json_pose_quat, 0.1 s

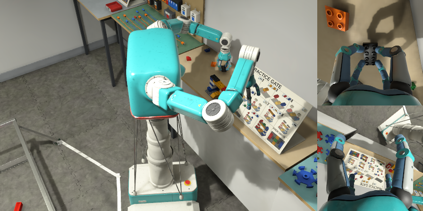R 383 -293 408, -1 0 -100, -15 99 0, 126, tips 0 -73 123, 72 0 123, 0 72 123, -72 0 123. L 462 432 35, 0 0 -100, 76 65 0, 38, tips 0 25 122, 27 0 122, 0 -27 123, -27 0 122. Base. Camera 25 -1388 1375, -1 74 -67, 100 -4 -5
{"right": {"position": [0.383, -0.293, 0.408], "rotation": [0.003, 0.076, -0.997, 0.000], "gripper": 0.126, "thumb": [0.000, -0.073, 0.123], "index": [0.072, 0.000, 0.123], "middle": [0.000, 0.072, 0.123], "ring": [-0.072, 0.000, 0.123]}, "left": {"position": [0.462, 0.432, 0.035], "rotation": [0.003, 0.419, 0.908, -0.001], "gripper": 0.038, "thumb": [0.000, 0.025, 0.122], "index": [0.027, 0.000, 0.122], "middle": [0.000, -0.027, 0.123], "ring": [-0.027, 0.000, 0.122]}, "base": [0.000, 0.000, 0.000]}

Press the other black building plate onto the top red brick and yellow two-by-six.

{"left": {"position": [0.464, 0.408, 0.055], "rotation": [0.002, 0.531, 0.848, -0.001], "gripper": 0.024, "thumb": [0.000, 0.004, 0.111], "index": [-0.005, 0.000, 0.104], "middle": [0.000, 0.005, 0.104], "ring": [0.005, 0.000, 0.104]}}
